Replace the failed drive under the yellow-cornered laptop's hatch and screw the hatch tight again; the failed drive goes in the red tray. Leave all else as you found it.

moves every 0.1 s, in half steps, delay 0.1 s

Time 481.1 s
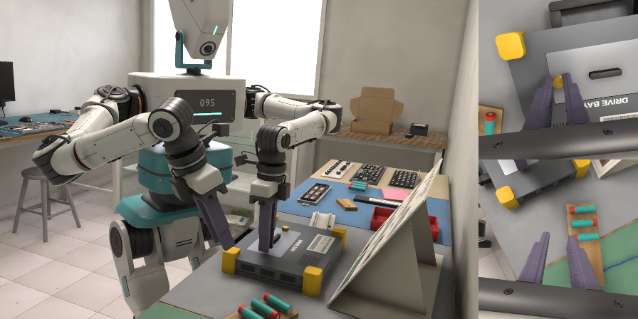C514 R497591443537591521551500414028e411559462 L521614488500600500552500585016e563542550

L499502502500608500500
L499502502500608500500
L499502502500610500500
L499502502500610500500
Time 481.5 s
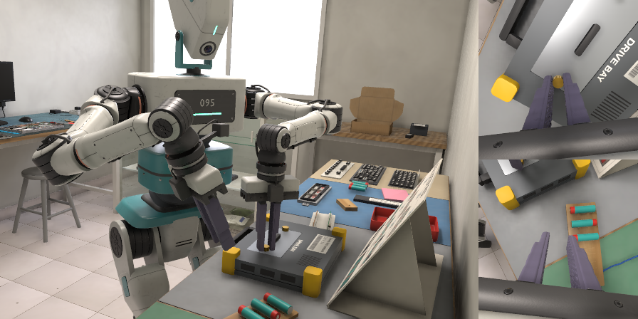C514 R497591443537591521551500414028e411559462 L521614488500600500598500519016e563542550

L499502502500602500512
L499502502500568500500
L499502502500534500500
hold
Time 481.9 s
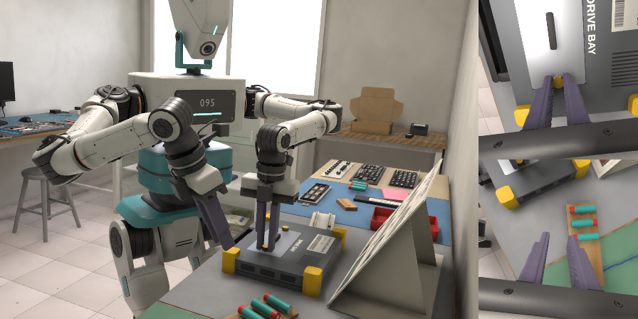C514 R497591443537591521551500414028e411559462 L521614488500600500591500458022e563542551

L501502498500502500500
L501500498
hold
hold
hold
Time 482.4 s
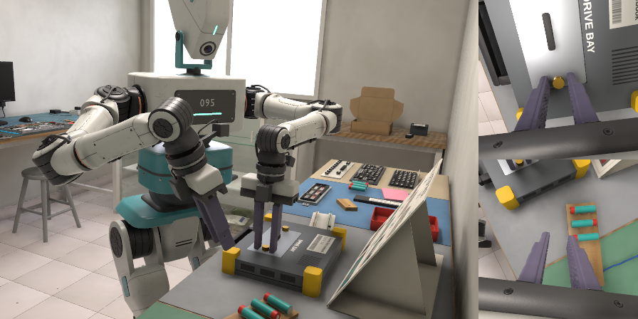C514 R497591443537591521551500414028e411559462 L521615488500600500590500456028e563542550

L500500500500454500500
L500500500500408500500e500492500
L500500500500392500500
L500500500500390500500
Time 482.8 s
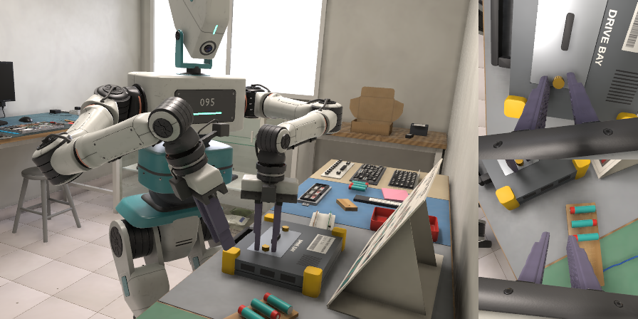C514 R497591443537591521551500414028e411558462 L521614488500600500600500498028e563541550

L500502500500390500500
L500500500500390500500
L500498500500392500500
L500500500500392500500
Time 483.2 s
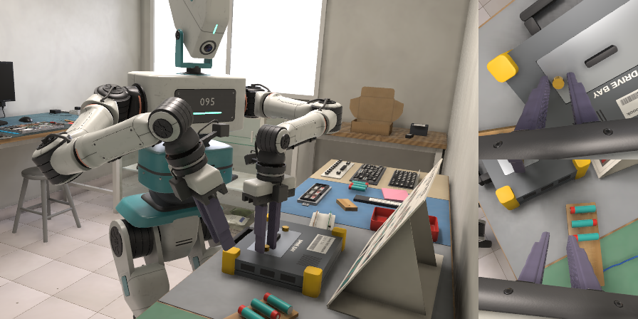C514 R497591443537591521551500414028e411558462 L521615488500600500568500573028e562541550

L500500500500390500500
L500500500500390500500
L500500500500390500500
L500500500500390500500
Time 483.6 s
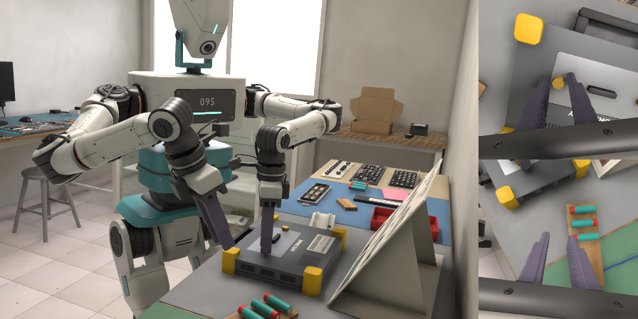C514 R497591443537591521551500414028e411558462 L521615488500600500492500600028e562541550

L500500500498392499500
L500500500498392499500
L500500500499390502500
L500500500499390502500
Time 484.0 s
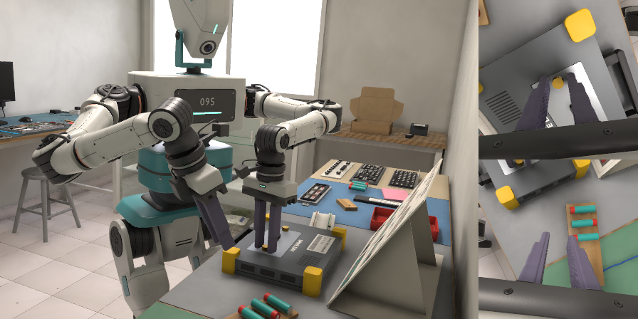C514 R497591443537591521551500414028e411558462 L521615488500600500421500561028e562541550

L500500500500390500500
L500500500500390500500
L500500500500392500500
L500498500500392500500
